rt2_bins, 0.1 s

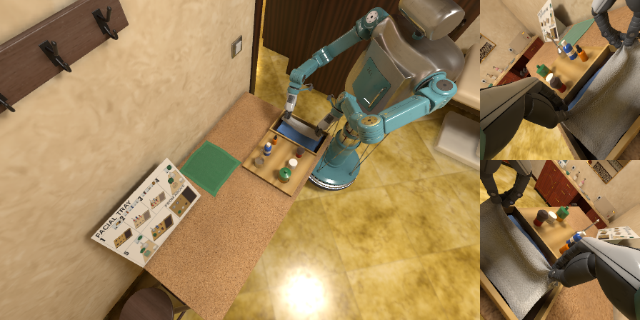R 495 -67 105, 0 0 -100, 60 80 0, 0, tips 22 40 124, 22 57 127, 6 49 123. L 368 86 105, 0 0 -100, -87 -49 -1, 0, tips 15 -41 123, 21 -56 126, 4 -52 124. Base. Camera 997 702 1223, -13 -44 -89, -97 26 1

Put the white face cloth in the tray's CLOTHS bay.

0 129 129 127 128 128 128 255 128 128 128 128 128 128 128 128 128 129 129 127 128 128 128 255 128 128 128 128 128 128 128 128 128 128 128 128
